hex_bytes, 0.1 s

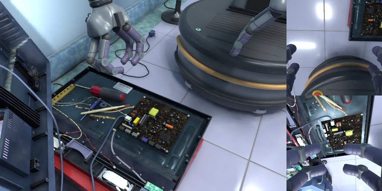R -48 391 520, 28 93 -24, 66 0 75, 41, tips 22 -34 159, 22 26 156, -22 26 156, -22 -26 156. L 317 299 455, 0 100 0, -86 0 51, 151, tips 22 88 176, 22 -88 176, -22 -88 176, -22 88 176. Camera 666, 1 69 73, 100 -2 0

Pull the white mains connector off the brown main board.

7A87F08227BF7B676DCBE80081B8018008008008008008008008008007FB7FB7FD800800800000800800800800800800800800800800800800
